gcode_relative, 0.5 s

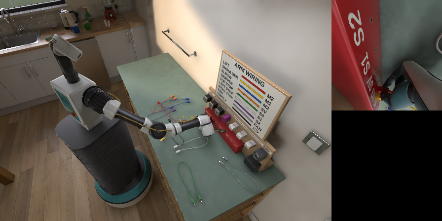R 542 -564 41, 89 45 -7, -10 3 -99, 0, tips 15 36 124, 16 58 126, 7 46 63, -10 43 55, -22 42 51. Base. Camera -277 -900 1039, 51 47 -72, 62 -78 -6

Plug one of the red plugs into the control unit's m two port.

G91 G1 X-1.8 Y1.3 Z-0.7 A0.0 B0.0 C0.0 S15.0
M100 (thumb) -4.0 -25.4 5.2
M100 (index) -4.2 28.3 5.4
M100 (middle) 0.0 -2.9 4.0
M100 (ring) 0.2 -1.9 6.0
M100 (little) 0.5 -2.0 4.9
M100 (base) 0.3 0.0 0.0
